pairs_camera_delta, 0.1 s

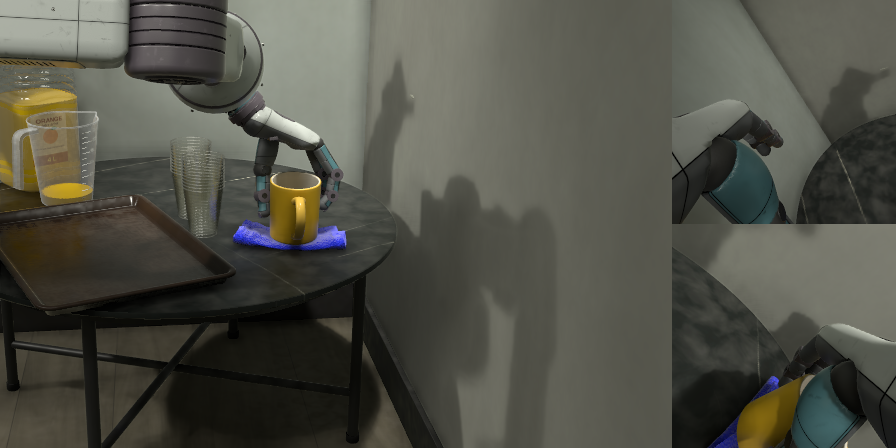R -65 -38 1666, 10 98 16, 95 -14 26, 76, tips 19 1 154, 29 95 155, 6 99 155. L -429 -479 1718, 7 90 43, -72 34 -61, 119, tips 21 14 152, 30 -130 154, 6 -130 154. Camera 1001, 4 -94 -34

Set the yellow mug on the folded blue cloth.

R: position x=+0 y=+1 z=+0 rotation rx=+0.0 ry=+0.0 rz=-0.1 grip=+1 thumb thumb_x=+0 thumb_y=-1 thumb_z=+0 index index_x=+0 index_y=+0 index_z=-1 middle middle_x=+0 middle_y=+1 middle_z=+0 | L: position x=+0 y=+0 z=+0
